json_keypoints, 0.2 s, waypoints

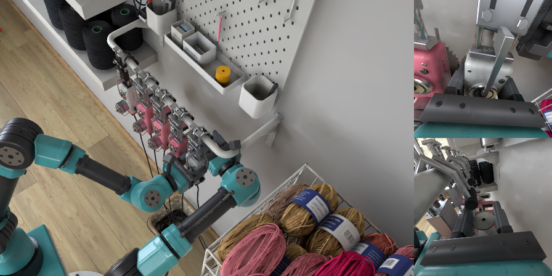R 730 -33 1369, 0 100 2, 100 0 3, 38. L 686 -41 1279, 99 15 -6, 15 -99 0, 56. Camera 363 -499 2321, 33 42 -85, 84 -54 6
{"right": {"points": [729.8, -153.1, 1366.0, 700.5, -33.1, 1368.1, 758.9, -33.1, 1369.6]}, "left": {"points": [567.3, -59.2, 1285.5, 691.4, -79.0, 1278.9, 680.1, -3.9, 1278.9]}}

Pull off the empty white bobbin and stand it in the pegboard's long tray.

{"right": {"points": [729.8, -152.8, 1377.3, 719.5, -32.9, 1379.9, 740.3, -32.9, 1380.5]}, "left": {"points": [567.3, -59.1, 1285.2, 690.7, -73.9, 1278.8, 680.9, -8.7, 1279.0]}}
